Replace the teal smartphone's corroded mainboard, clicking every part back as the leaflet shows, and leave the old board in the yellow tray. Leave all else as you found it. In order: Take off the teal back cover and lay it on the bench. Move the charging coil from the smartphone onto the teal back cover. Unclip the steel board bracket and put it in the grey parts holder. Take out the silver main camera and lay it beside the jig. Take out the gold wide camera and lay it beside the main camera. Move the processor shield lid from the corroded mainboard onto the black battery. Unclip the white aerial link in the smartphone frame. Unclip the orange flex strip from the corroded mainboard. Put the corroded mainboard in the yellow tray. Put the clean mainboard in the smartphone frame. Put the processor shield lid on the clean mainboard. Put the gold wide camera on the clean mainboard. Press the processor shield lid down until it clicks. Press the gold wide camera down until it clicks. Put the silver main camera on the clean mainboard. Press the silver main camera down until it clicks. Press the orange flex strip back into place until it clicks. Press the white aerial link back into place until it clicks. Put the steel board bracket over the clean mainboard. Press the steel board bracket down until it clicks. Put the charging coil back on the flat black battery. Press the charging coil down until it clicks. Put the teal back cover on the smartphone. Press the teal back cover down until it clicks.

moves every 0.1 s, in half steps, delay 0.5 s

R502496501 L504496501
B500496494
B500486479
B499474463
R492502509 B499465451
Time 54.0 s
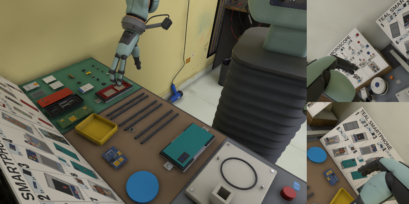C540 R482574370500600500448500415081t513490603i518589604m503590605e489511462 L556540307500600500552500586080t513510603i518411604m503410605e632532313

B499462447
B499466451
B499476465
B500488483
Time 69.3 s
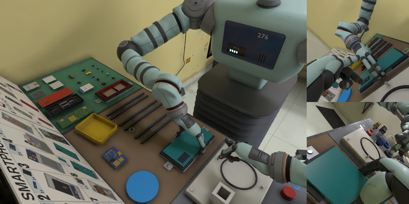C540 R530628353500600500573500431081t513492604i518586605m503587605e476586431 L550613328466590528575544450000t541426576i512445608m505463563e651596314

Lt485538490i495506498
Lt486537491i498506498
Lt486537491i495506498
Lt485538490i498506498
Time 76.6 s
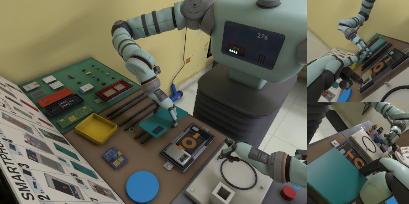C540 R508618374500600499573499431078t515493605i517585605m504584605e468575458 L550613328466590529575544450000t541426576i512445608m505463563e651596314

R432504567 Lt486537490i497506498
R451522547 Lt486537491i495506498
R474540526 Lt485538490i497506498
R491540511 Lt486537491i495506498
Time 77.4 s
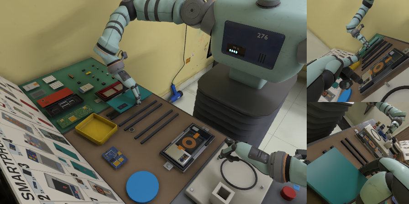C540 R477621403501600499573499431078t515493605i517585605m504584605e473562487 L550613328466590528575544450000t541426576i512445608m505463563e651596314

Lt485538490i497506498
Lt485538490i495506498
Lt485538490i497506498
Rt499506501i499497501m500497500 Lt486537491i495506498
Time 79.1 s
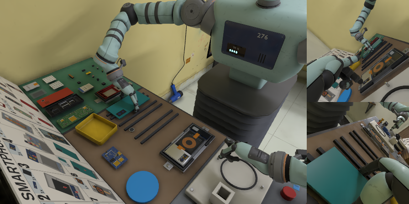C540 R476630404501600499573499431081t515489603i517587605m504587606e474567486 L550613328466590528575544450000t541426576i512445608m505463563e651596314

Ri500499500 Lt486537491i495506498
Rm500501500 Lt485538490i497506498
Lt486537491i495506498
Ri500501500 Lt486537490i497506498
Lt485538490i495506498
Lt485538490i497506498
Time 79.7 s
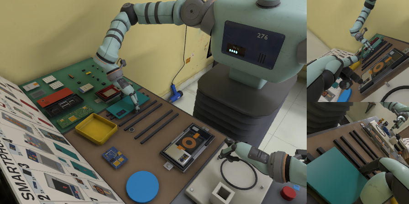C540 R476630404501600500573499431081t515489603i517590604m504590605e474567486 L550613328466590528575544450000t541426576i512445608m505463563e651596314

Rm500500501 Lt486537490i495506498
Lt486537491i497506498
Lt485538490i495506498
Lt486537491i497506498
Lt486537490i495506498
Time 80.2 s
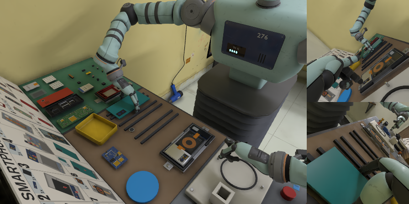C540 R476630404501600500573499431081t515489603i517590604m504590605e474567486 L550613328466590528575544450000t541426576i512445608m505463563e651596314

Lt485538490i497506498
Rm500500499 Lt486537491i495506498
Lt486537490i497506498
Lt485538490i495506498
Rm500499500 Lt485538490i497506498
Lt485538490i495506498
Lt486537491i497506498
Lt486537490i495506498
Lt486537491i497506498
Rm500498501 Lt486537490i495506498
Lt486537491i497506498
Lt485538490i495506498
Lt486537491i497506498
Lt486536491i495506498
Lt485538490i497506498
Lt485538490i495506498
Lt486537491i497506498
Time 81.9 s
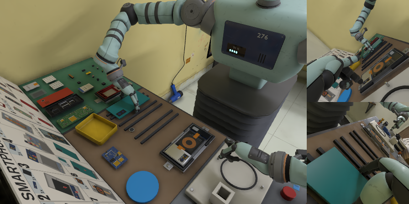C540 R476630404501600499573499431081t515489603i517589604m503589606e474567486 L550613328466590528575544450000t541426576i512445608m505463563e651596314

Lt486537491i495506498
Lt485538490i497506498
Rm500498500 Lt486537491i495506498
Lt486537491i497506498
Lt485538490i495506498
Rm500497501 Lt486537491i497506498
Lt486537490i495506498
Lt485538490i497506498
Lt485538490i495506498
Lt486537490i497506498
Lt486537491i495506498
Lt485538490i497506498
Lt486537491i495506498
R501496502 L501498504t486537490i497506498
R501486502 L503500516500496500500t485538490i495506498
R502472499 L503504532500490500500t486537491i497506498
R507454496t499501500i501500500m500502499 L503510553500484500500t486537490i495506498
R517442487 L501514568500480500500t485538490i497506498
R541458463500504500500t498501500 L503514574500478500500t485538490i495506498
R566480439500508500500 L503514574500478500500t485538490i497506498
R576490430500508500500m500501500 L502510558501482502500t486537491i495506498
R577492428500508500500 L501504539501486502500t486537490i497506498
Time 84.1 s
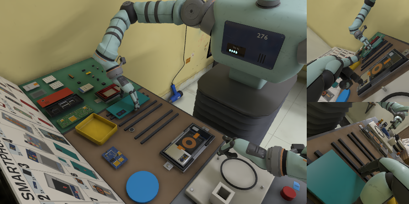C540 R476626404501600500573499431081t515489603i517589604m503587606e473565487 L550615332465590526577544454000t541426576i512445608m505463563e653597315

R579492427500510500500 L502500522t486537491i495506498
R579492427498510499500 L502498508t486537490i497506498
R579492427498508499500 Lt486537491i495506498
R579492429500508500500 Lt485538490i497506498
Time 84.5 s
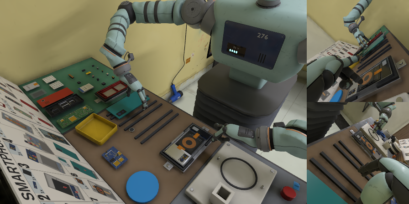C540 R488619392500600500569500428081t513490603i518589604m503589605e471566479 L550618349461590520584544469000t541426576i512445608m505463563e657605322

R579492429498508501500 Lt486537491i495506498
R579494429498508501500 Lt486536491i497506498
R574494433498508501500 Lt485538490i495506498
R564494440498508499500 Lt485538490i497506498
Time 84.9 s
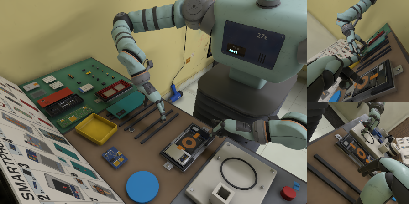C540 R503618378500600501565500424081t513490603i518588604m503590605e468571467 L550619352460590519585544471000t541426576i512445608m505463563e657607325

R548494457498506499500 Lt486537491i495506498
R532496474 Lt486537491i497506498
R515496487498502501500 Lt485538490i495506498
Lt486537491i497506498
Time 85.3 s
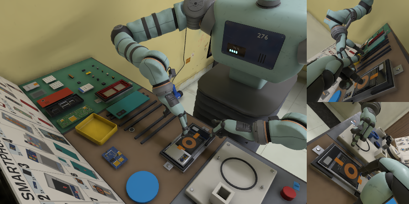C540 R522617360500600501560501420081t513490603i518588604m503590605e470578441 L550619352460590519585544471000t541426576i512445608m505463563e657607325

R501498502 Lt486537491i495506498
Lt485538490i497506498
Lt486537491i495506498
Lt486537490i497506498
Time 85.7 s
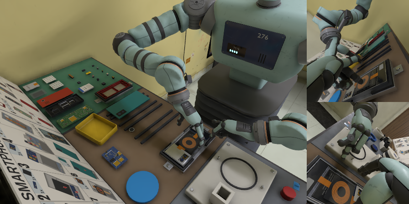C540 R529616353500600500557500418081t513490603i518588604m503590605e473579432 L550619351460590519585544471000t541426576i512445608m505463563e657607325

Lt485538490i495506498
Rm500499500 Lt485538490i497506498
Ri499501500m500487500 Lt486537490i495506498
Ri497501499m500460488 Lt486537491i497506498
Ri496500499m501453471 Lt485538490i495506498
Rm502463460 Lt486537491i497506498
Ri498500500m502483468 Lt486537490i495506498
Lt485538490i497506498
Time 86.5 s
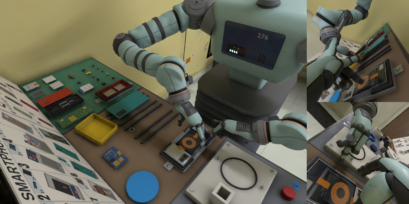C540 R529616353500600500557500418081t513490603i518589604m503589605e473579431 L550619351460590519585544471000t541426576i512445608m505463563e657607325

Lt486537491i495506498
Lt486537490i497506498
Rm500500499 Lt485538490i495506498
Lt485538490i497506498
